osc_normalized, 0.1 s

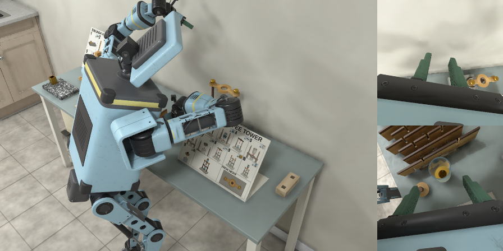R 289 112 157, -8 54 -84, 99 14 -1, 88. L 532 409 522, 77 8 -63, 10 -99 0, 36. Base. Camera -181 -1178 1207, 32 72 -61, 91 -42 -3

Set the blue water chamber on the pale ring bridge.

[-0.003, 0.029, -0.043, 0.000, 0.000, 0.000, -0.60, 0.000, 0.000, 0.000, 0.000, 0.000, 0.000, 0.34, 0.000, 0.000, 0.000]
